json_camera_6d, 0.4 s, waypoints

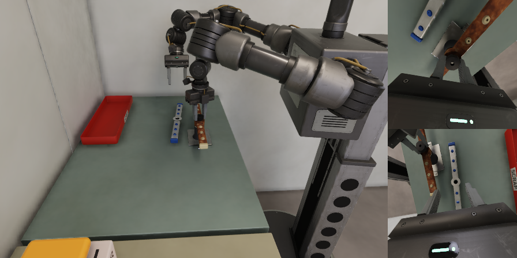R -77 -220 1150, 3 100 3, -100 3 -6, 61. L 24 -53 1043, 0 86 51, 88 -23 40, 30. Base. Camera 1442, 1 -86 -51
{"right": {"position": [-0.077, -0.220, 1.150], "rotation": [0.061, 0.028, -0.998, -0.998, 0.029, -0.060], "gripper": 0.061}, "left": {"position": [0.024, -0.053, 1.043], "rotation": [-0.466, -0.450, 0.762, 0.885, -0.233, 0.404], "gripper": 0.030}, "base": [0.000, 0.000, 0.000]}

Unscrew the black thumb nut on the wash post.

{"right": {"position": [-0.077, -0.220, 1.149], "rotation": [0.061, 0.028, -0.998, -0.998, 0.029, -0.060], "gripper": 0.061}, "left": {"position": [0.024, -0.055, 1.042], "rotation": [-0.754, -0.335, 0.565, 0.657, -0.380, 0.651], "gripper": 0.000}, "base": [0.000, 0.000, 0.000]}
